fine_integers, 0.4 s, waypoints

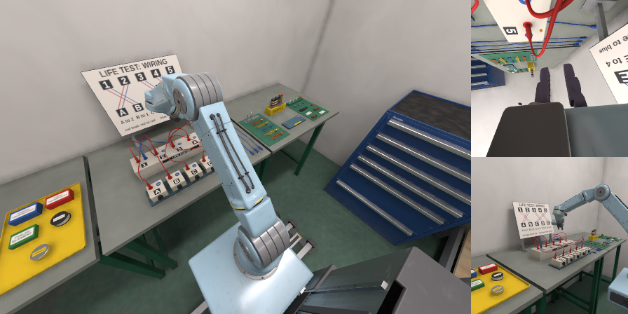R 693 -77 1040, 24 -60 -76, 94 35 1, 21. Base. Camera 4 138 1497, 54 -40 -74, -60 -80 0
69309,-7669,103993,14341,20583,-5092,2069,0,0,0

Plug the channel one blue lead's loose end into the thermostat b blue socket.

73242,-6361,98101,19789,17258,-6648,2068,-4,-13,0
